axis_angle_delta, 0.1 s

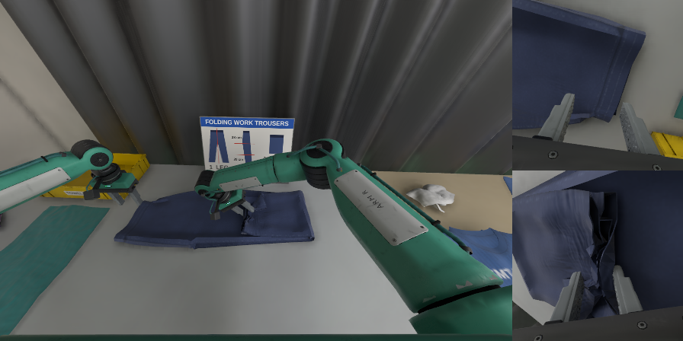R 547 38 39, 1 -61 -79, -2 79 -61, 34. L 523 454 132, 0 0 -100, -1 100 0, 54. Base. Head 0 42. Camera 139 3 630, 74 0 -67, 0 -100 0

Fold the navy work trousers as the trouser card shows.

right position: 0.0 1.0 0.4; rotation: -0.41 -0.66 0.63 0.1
left position: 0.0 0.0 0.0
base: 0.0 0.0 0.0
